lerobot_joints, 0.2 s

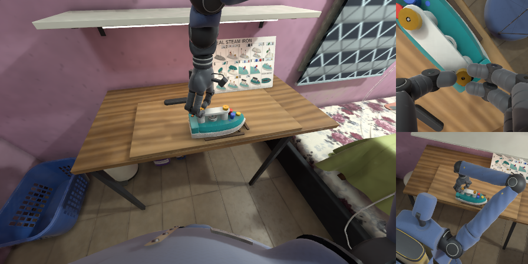R joints 131 21 -108 125 -66 30 43, 559 7 136, 0 0 -100, -87 50 0, 13, tips 0 -19 158, 15 16 160, -15 16 160. Torso joints 465. Base. Head 3 48. Camera 133 1 479, 67 3 -74, 5 -100 0
{"j1.pos": 131.3, "j2.pos": 21.5, "j3.pos": -108.5, "j4.pos": 124.5, "j5.pos": -65.9, "j6.pos": 29.8, "j7.pos": 43.2, "grip.pos": 8, "thumb_x.pos": 0.0, "thumb_y.pos": -19.2, "thumb_z.pos": 158.4, "index_x.pos": 15.2, "index_y.pos": 16.3, "index_z.pos": 159.8, "middle_x.pos": -15.2, "middle_y.pos": 16.2, "middle_z.pos": 159.8, "t1.pos": 465.1, "forward.pos": 0.0, "left.pos": 0.0, "turn_left.pos": 0.0, "pan.pos": 2.6, "tilt.pos": 47.9}

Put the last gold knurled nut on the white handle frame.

{"j1.pos": 130.2, "j2.pos": 21.8, "j3.pos": -107.3, "j4.pos": 124.6, "j5.pos": -67.3, "j6.pos": 29.4, "j7.pos": 67.6, "grip.pos": 0, "thumb_x.pos": 0.0, "thumb_y.pos": -13.6, "thumb_z.pos": 155.8, "index_x.pos": 15.2, "index_y.pos": 10.9, "index_z.pos": 157.4, "middle_x.pos": -15.2, "middle_y.pos": 10.5, "middle_z.pos": 156.9, "t1.pos": 465.2, "forward.pos": 0.1, "left.pos": 0.0, "turn_left.pos": 0.0, "pan.pos": 2.6, "tilt.pos": 47.9}
